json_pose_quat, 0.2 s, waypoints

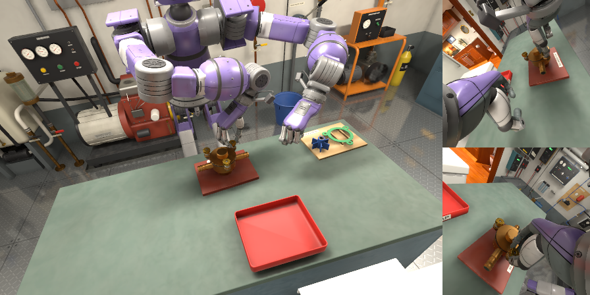R 384 52 113, 0 0 -100, 16 -99 0, 15, tips 15 31 124, 24 62 125, 6 61 124, -11 43 56. L 471 224 122, 0 0 -100, -42 91 0, 16, tips 17 -25 106, 17 -68 107, 6 -44 75, -10 -40 66. Base. Camera 952 -94 607, -74 14 -66, 28 95 -12
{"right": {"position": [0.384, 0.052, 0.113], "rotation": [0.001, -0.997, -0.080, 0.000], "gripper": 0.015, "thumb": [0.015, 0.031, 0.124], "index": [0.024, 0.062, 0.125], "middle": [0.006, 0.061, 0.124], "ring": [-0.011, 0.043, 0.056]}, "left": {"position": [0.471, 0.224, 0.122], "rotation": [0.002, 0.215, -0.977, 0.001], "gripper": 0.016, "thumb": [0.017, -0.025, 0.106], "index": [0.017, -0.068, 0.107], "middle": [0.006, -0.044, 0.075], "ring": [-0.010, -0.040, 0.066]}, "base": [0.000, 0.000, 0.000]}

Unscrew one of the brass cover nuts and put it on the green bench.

{"right": {"position": [0.384, 0.050, 0.113], "rotation": [0.003, -0.871, -0.492, 0.000], "gripper": 0.001, "thumb": [0.016, 0.053, 0.116], "index": [0.022, 0.053, 0.122], "middle": [0.006, 0.054, 0.121]}, "left": {"position": [0.472, 0.224, 0.123], "rotation": [0.001, 0.217, -0.976, 0.002], "index": [0.017, -0.068, 0.108], "middle": [0.006, -0.044, 0.074], "ring": [-0.010, -0.040, 0.067]}, "base": [0.000, -0.001, 0.000]}
